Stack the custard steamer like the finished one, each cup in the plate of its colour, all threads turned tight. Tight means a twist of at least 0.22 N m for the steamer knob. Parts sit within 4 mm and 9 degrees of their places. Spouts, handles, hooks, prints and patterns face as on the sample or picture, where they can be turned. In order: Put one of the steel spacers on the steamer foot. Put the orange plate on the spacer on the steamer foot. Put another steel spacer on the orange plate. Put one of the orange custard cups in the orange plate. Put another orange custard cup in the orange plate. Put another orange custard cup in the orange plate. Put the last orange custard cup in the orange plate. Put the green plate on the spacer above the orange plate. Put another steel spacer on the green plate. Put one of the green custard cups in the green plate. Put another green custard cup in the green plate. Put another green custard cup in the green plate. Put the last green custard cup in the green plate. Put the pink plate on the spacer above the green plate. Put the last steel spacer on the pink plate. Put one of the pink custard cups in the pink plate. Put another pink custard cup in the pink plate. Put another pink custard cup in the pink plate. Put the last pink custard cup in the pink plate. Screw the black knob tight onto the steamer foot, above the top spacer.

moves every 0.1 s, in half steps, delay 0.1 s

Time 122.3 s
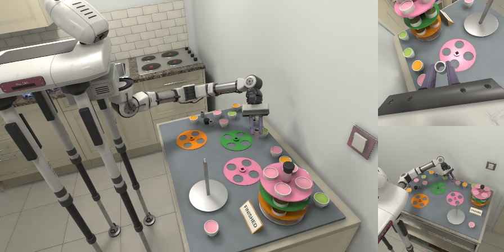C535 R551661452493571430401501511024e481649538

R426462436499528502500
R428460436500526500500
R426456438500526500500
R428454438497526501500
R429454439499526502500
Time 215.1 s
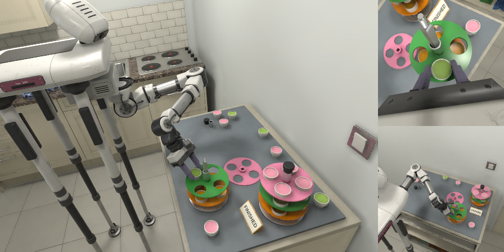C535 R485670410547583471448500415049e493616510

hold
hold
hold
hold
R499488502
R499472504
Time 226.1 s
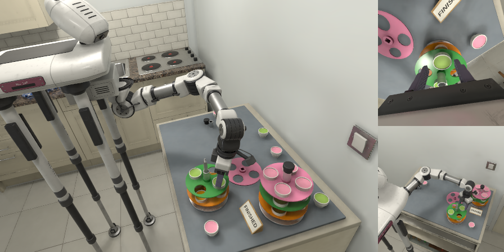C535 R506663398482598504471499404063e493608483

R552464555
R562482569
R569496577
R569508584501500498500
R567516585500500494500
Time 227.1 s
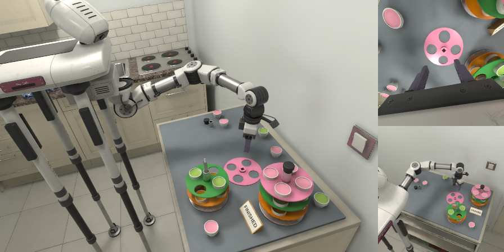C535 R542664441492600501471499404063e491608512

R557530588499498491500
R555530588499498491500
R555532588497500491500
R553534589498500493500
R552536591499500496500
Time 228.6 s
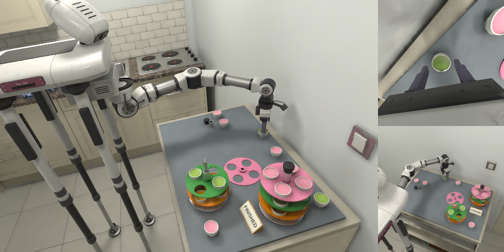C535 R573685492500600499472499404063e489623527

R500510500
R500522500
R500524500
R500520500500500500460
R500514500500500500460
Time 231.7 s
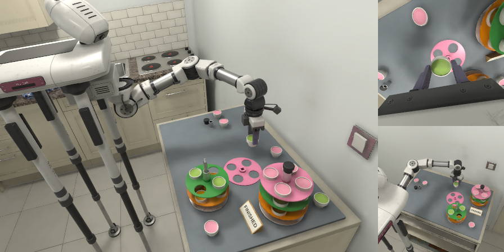C535 R544658438501600500512500401048e490603513

R446490409497470501500
R445490410498470499500
R445490412500472500500
R442490414500472500500
R439492415500470500500e504506442
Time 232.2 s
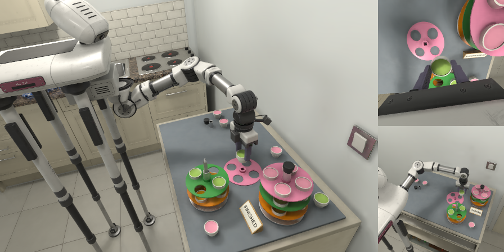C535 R527655411500600499541499409048e490599495

R434494417500470500500e505518445
R431496421500472500500e501510446
R424500429500474500500e495496450
R417506439500476500500e493490458
R417514458500482500500e495498475
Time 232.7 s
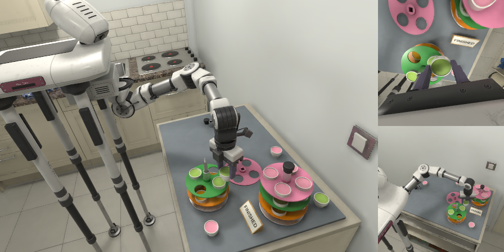C535 R509655392500600500562500421048e491600483

R419520478499488502500e505518491
R426526501497492501500e509522511
R435528519e507512523
R455522523
R473516518
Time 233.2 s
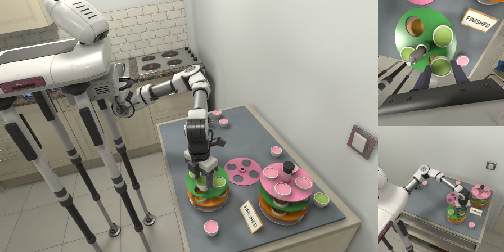C535 R489661391501600499568499427048e491602482

R488510511
hold
hold
hold
R500516500
R500530500
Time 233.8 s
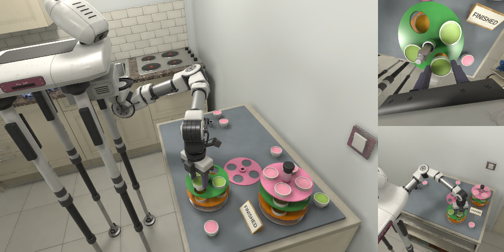C535 R487663393500600499568499427048e492603484

R501532498500498500500
R501526498
R500518500
R500512500500500500514
R500506500
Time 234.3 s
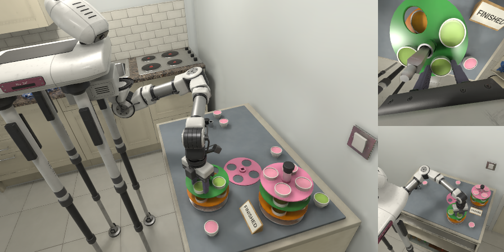C535 R487670393500600499569499428048e493606484

R500502500
hold
hold
hold
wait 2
R502486501
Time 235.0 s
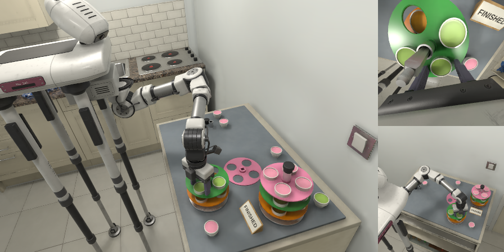C535 R487671393500600499569499428062e493606484

R504468501
R508446507
R513430517
R519430533
R527440547500502500500
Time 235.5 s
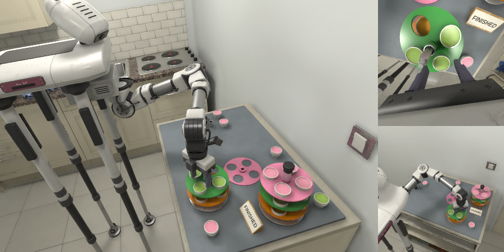C535 R489660394500600499569499428062e491601486

R535460554502514501500
R544480552502526501500
R557502544500538500500
R568520537500548500500
R567534533500546500500e512542523
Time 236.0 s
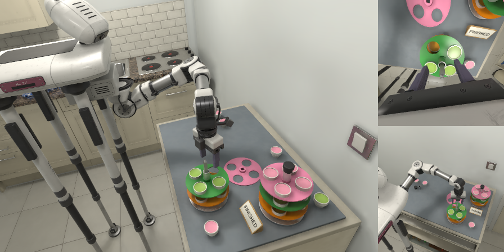C535 R502652408500600499551499414062e491601500

R560542530500538500500
R542538526500522500500
R525528521
R511514512
R503504503501500498500
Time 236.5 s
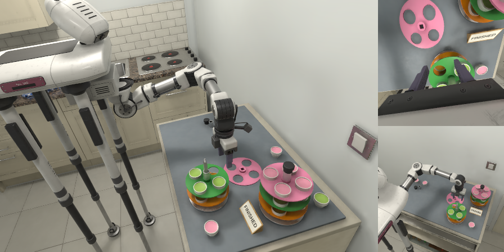C535 R514661415500600499530499405062e493608504

R500500500
R498500499
hold
B500498500
B500494500
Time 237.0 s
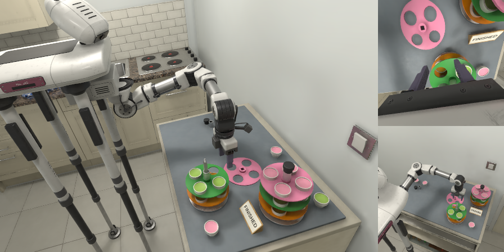C535 R514661416501600500530499404062e493608504

B500489500
B500484500
B500480500
B500476500
B501472501
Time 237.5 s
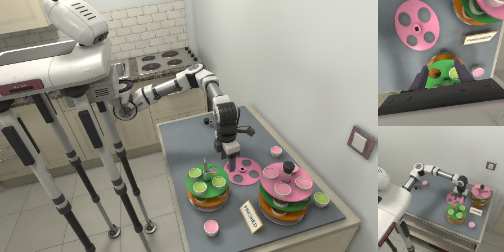C535 R515661409501600499530499404062e494608498

B501469501
B500466500
B500463500
B501461500
B501460500
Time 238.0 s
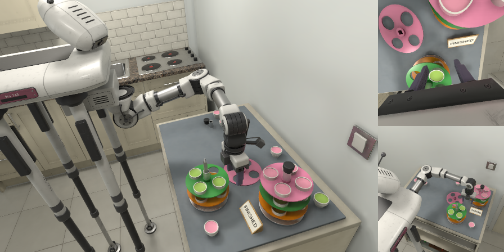C535 R520661390501600499530499405062e499608477

B501458500
B501457501
B501457501
B500457500
B500457500
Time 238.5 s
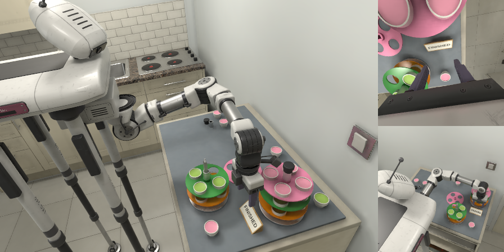C535 R525661370501600500530499405062e504608459

B501459500
B501460501
B501462501
B501465500
B500468500
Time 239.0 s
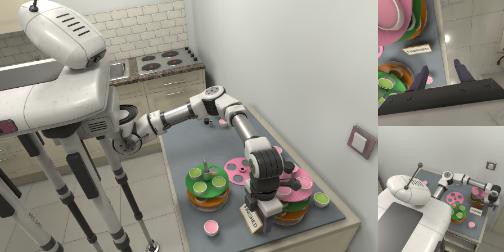C535 R532661347501600500530499405062e511608434

B500471500
B500474500
B501478500
B501482500
B500486500
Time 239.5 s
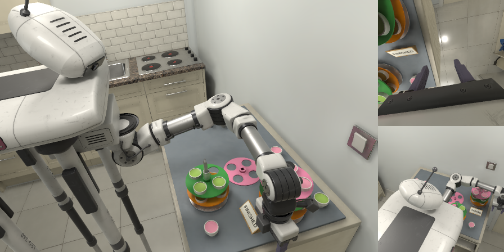C535 R535661333501600500530499405062e514608421

B500491500
B500496500
hold
hold
hold
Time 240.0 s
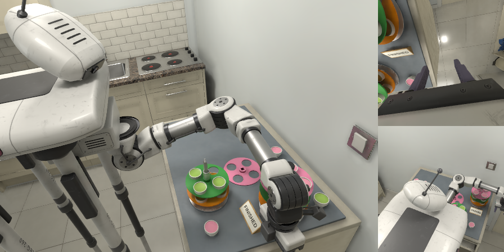C535 R536661330501600500530499405062e514608418

hold
R513502504
R527504513
R548506522500504500500
R566508530500510500500
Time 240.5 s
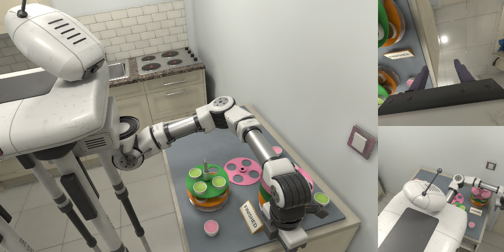C535 R539662331501600499530499405062e514608419

R581510537500518500500
R589510542500526500500
R592512547500532500500
R591514549500536500500
R589514550501536498500
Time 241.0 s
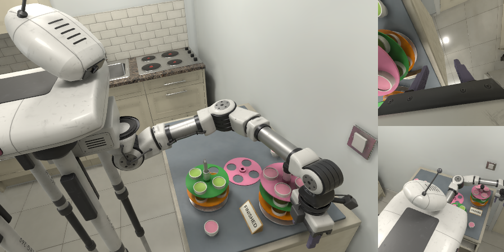C535 R563664342499600499507499400062e516614420

R588516554501536498500
R584520557501538498500
R579526560501538498500
R574532564500538500500
R566536570500538500500
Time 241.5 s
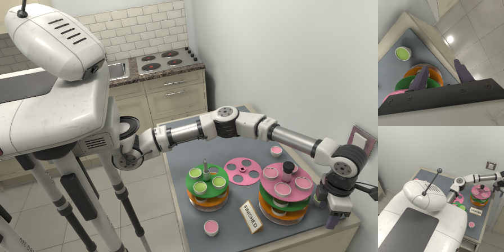C535 R584669356500600499476499403062e517618417

R553542576501534498500
R541546581501530498500
R525542578501520498500
R510538571500512500500
R502528553
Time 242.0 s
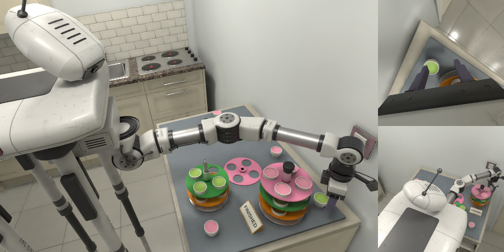C535 R597681376500600499450499414062e517625419

R497520535
R497510516
hold
hold
hold
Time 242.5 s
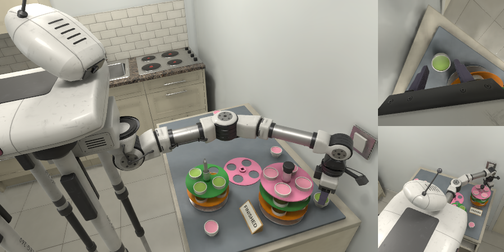C535 R597685385500600499448499415062e516627425

R500510500
R500522500499500497500
R500524500
R499518502500500500460
R498514499500500500460
R499510497500500500460
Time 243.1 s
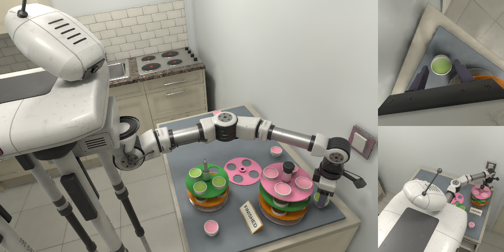C535 R597690385501600499448499415062e516629426

R500506500
R502502501500500500460
R500500500500500500490
R500500500500500500490
R500500500500500500490
hold
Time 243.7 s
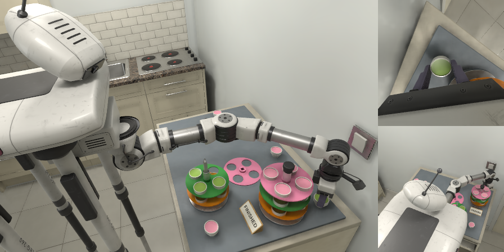C535 R597691385501600499448499415049e516630426

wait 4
R500488500
R500474500
R499448502
R497428503
R493408508
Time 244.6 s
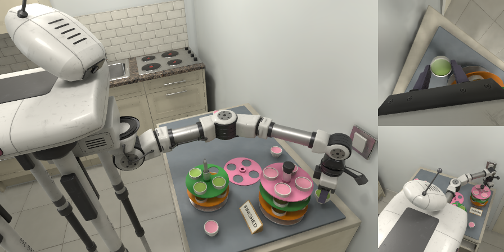C535 R597681385501600499448499415049e515625427

R489398513500502500500
R485394520500508500500
R478398529499518502500
R466410539499528502500
R455424548500538500500
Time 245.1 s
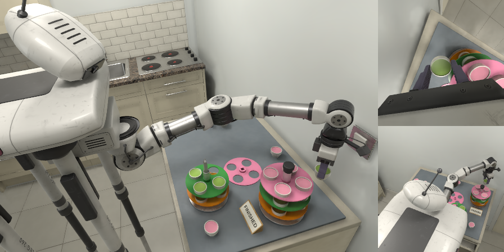C535 R591654392501600499437499422049e511611434

R438444553500544500500
R425460555502548501500
R412476545501552503500e448494588
R400484530499554502500e445502585
R393492513499554502500
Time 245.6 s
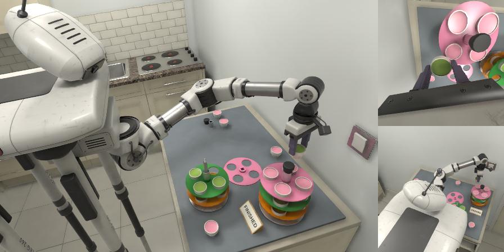C535 R570643405501600500409501459049e498606457

R390498502499554502500
R391506498499554502500e443492557
R392514501499552502500e438488555
R392522502499552502500e441504552
R393528507499554502500
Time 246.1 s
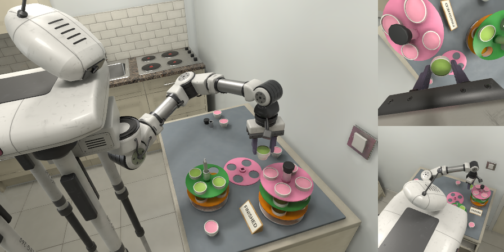C535 R540646406502600500400502508049e481605474

R397534513499552502500
R400538518499550502500e434516546
R401542520499542502500e425504543
R404544523499532502500e426518541
R415540523499520502500e434530535
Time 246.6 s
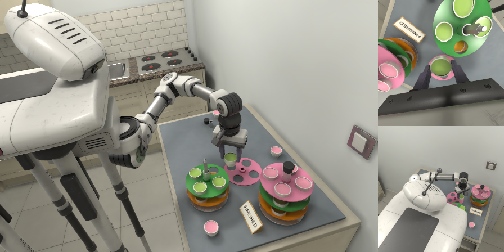C535 R516655411502600501411501546049e467609484

R430534521499510502500
R451526515
R472516510
R488506504
hold
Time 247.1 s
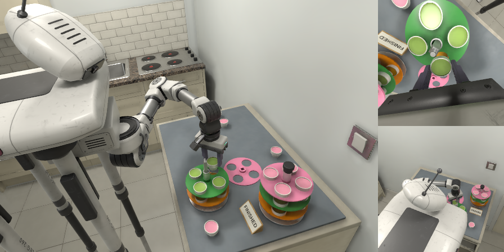C535 R502662416501600500414500552049e452616491

R500500500
hold
R500502500
R500514500
R502526501503502499500
R502530501
R501528498500500500500
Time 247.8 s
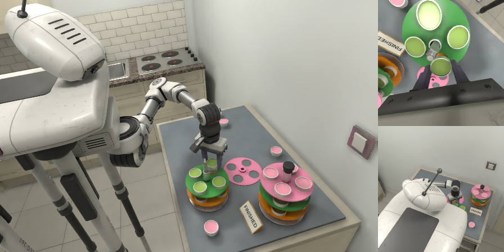C535 R502665416501600501415500552049e453617491

R501524498
R500518500
R500512500
R500508500500500500514
R500504500
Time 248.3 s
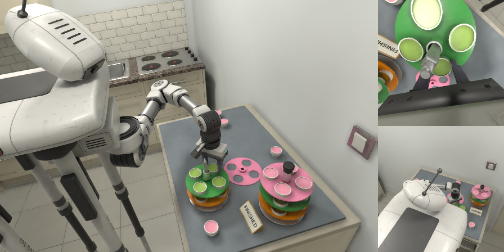C535 R502672416501600501415500552049e453619492

R500502500
hold
hold
hold
hold
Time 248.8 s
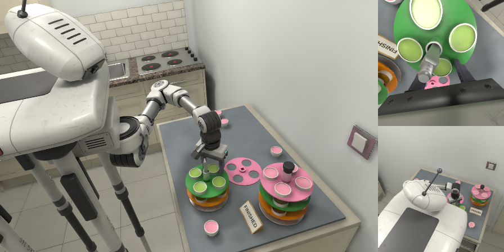C535 R502672416501600501415500552063e453620492

hold
R501486503
R504470508
R511458516498502499500
R519456525497504501481
R531472533497506503500
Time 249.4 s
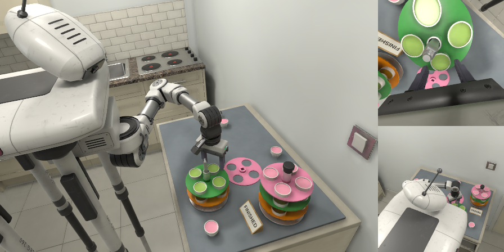C535 R503666417501600501415501553063e452618492

R540494538494510504500
R554520541489516507500
R567542545489520509500
R573556541489520509500
R574564533489520509500
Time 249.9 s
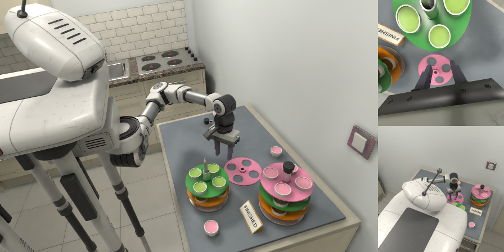C535 R516667428495600493422500562044e452624492

R570564525491518508500
R563562519494512504500
R547550511499506502500
R528536505
R514518502
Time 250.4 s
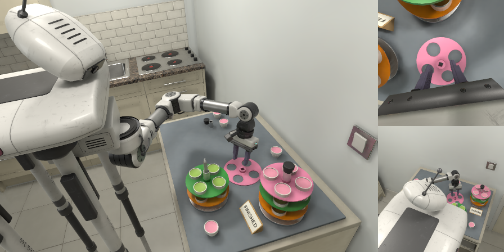C535 R533683434486598487431500572044e463634488

hold
hold
hold
R500516500
R500530500
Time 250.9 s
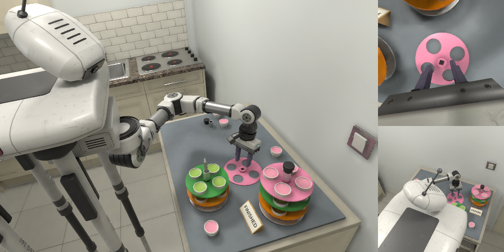C535 R535685434487598488431500572044e464635488

R500536500
R500532500
R500526500498500499500
R500520500498500499460
R500514500500500500460
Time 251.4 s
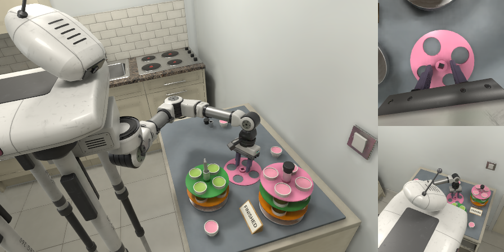C535 R535694435487598487431501572044e464639488

R500510500500500500460
hold
R500502500
R500500500500500500469
hold
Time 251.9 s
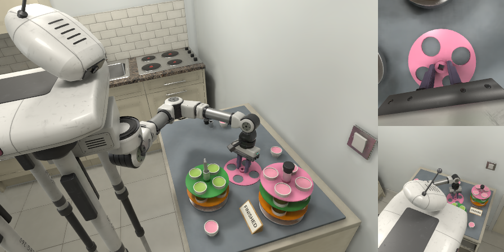C535 R535696435487598487431501572029e464640488

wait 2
R500488500
R500474500
R498450499
R497428497
R495410496
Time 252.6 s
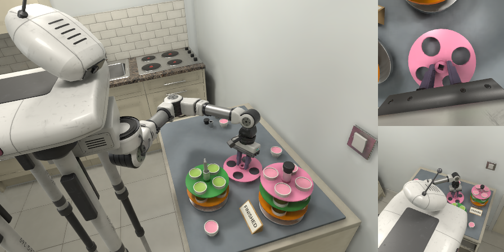C535 R535688434487598487431501572029e464637488

R491402495
R486398491e496426499
R481400487e493416496
R471404480e489426494
R462408475500502500500e479420493
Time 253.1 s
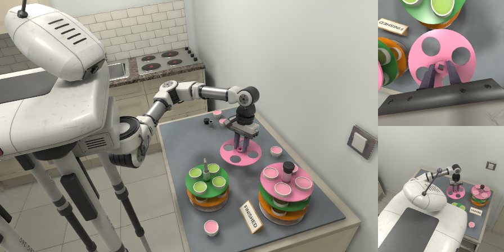C535 R531661432487598487431501572029e463620488

R452416467e473424493
R442426460e472446495
R433438455e473462498
R430450450e475468498
R424470443e477476499
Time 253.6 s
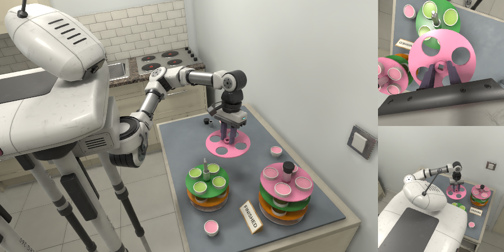C535 R515641421488598488432500573029e456603487

R421488438499502502500e491496501
R429502441e499506502
R441512449e500502500
R457512463
R473508474
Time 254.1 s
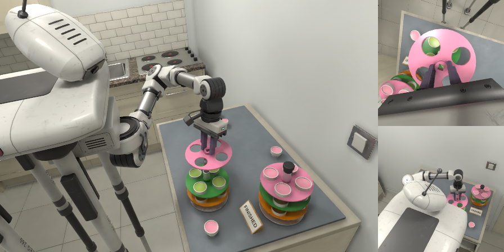C535 R496640406487598488433500574029e453600486

R487504487
R497502497
hold
hold
R500510500
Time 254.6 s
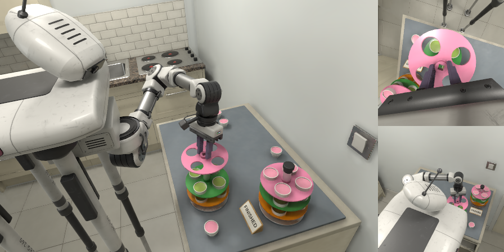C535 R494641404487598488433500574029e453600486

R502522501
R502528501
R500528500
R500528500
R500530500
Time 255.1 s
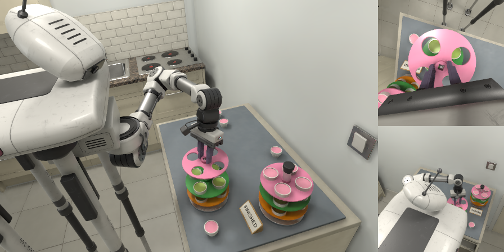C535 R494648404487598488433500574029e454602487

R500536500
R500540500
R500534500e499508504
R500526500
R500516500
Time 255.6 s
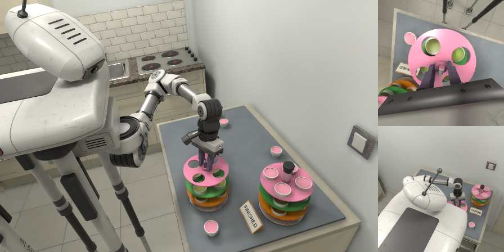C535 R494658404487598488432500574029e454606488

R500512500500500500515
hold
R500502500
hold
hold
